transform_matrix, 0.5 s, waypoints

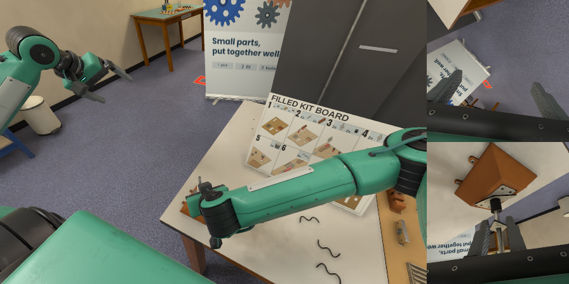R 394 199 863, 49 50 -71, -71 70 0, 26. L 490 550 1095, 65 -6 -76, -53 67 -51, 110. Base. Camera 129 38 1385, 65 30 -70, 42 -91 0
right matrix: -0.499 -0.712 0.494 0.394 -0.504 0.702 0.504 0.199 -0.705 0.002 -0.709 0.863; gripper: 0.026
left matrix: -0.541 -0.535 0.649 0.490 -0.738 0.672 -0.061 0.550 -0.403 -0.512 -0.758 1.095; gripper: 0.110
base: 0.000 0.000 0.000

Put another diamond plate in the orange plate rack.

right matrix: -0.533 -0.681 0.502 0.398 -0.469 0.732 0.495 0.189 -0.705 0.029 -0.709 0.957; gripper: 0.000
